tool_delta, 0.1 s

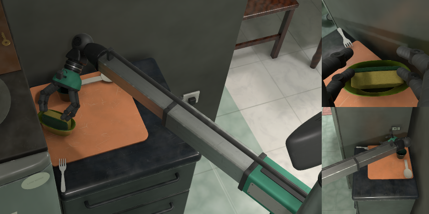R -252 1425 1021, -33 57 -75, -91 0 41, 63, tips 18 -40 146, 18 40 147, -18 42 147, -18 -42 147. Camera 1534, 6 80 60, 100 -7 0

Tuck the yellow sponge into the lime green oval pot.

R511496486497510501518t500487500i500513500m500511500r500489499
